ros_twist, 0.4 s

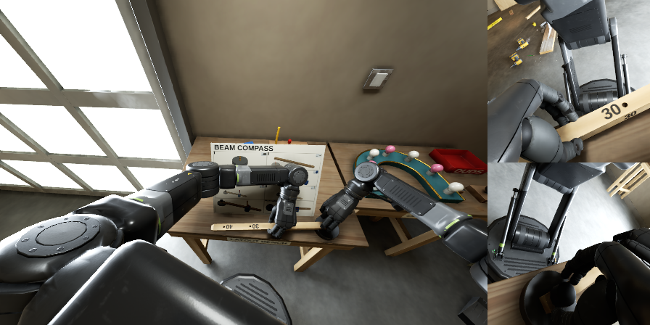R 426 -157 61, 0 1 -100, -88 48 0, 39, tips 15 20 124, 24 74 125, 6 74 125, -10 40 66, -22 39 59. L 330 41 38, -13 25 -96, 91 42 -1, 18, tips 15 -30 124, 23 -63 125, 5 -63 125, -10 -43 56, -22 -42 51. Base. Head 25 47. Camera 66 33 657, 62 29 -73, 42 -91 0

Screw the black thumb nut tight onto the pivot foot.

right_twist: {linear: {x: 0.001, y: 0.001, z: 0.000}, angular: {x: 0.01, y: 0.01, z: 1.61}}
right_gripper: {position: 0.034}
right_thumb: {thumb_x: 0.000, thumb_y: 0.007, thumb_z: 0.000}
right_index: {index_x: 0.000, index_y: -0.009, index_z: 0.000}
right_middle: {middle_x: 0.000, middle_y: -0.008, middle_z: 0.000}
right_ring: {ring_x: 0.000, ring_y: 0.000, ring_z: 0.000}
right_little: {little_x: 0.000, little_y: 0.000, little_z: 0.000}
left_twist: {linear: {x: 0.000, y: 0.001, z: 0.000}, angular: {x: 0.00, y: 0.00, z: 0.00}}
left_gripper: {position: 0.004}
left_thumb: {thumb_x: 0.000, thumb_y: 0.000, thumb_z: 0.000}
left_index: {index_x: 0.000, index_y: 0.000, index_z: 0.000}
left_middle: {middle_x: 0.000, middle_y: 0.000, middle_z: 0.000}
left_ring: {ring_x: 0.000, ring_y: 0.000, ring_z: 0.000}
left_little: {little_x: 0.000, little_y: 0.000, little_z: 0.000}
cmd_vel: {linear: {x: 0.000, y: 0.000}, angular: {z: 0.000}}
head: {pan: 0.00, tilt: 0.00}
